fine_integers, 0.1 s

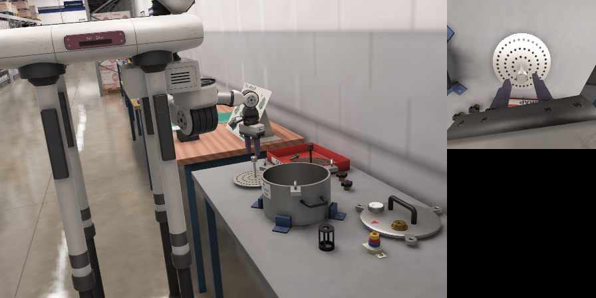R 531 343 129, 0 0 -100, -33 94 0, 44. Base. Camera -26 -1242 660, 25 92 -29, 95 -29 -9
53115,34321,12912,5259,-30946,-26,4405,0,0,0

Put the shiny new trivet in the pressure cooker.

53415,34420,11512,5257,-30946,-22,4405,-9,2,0
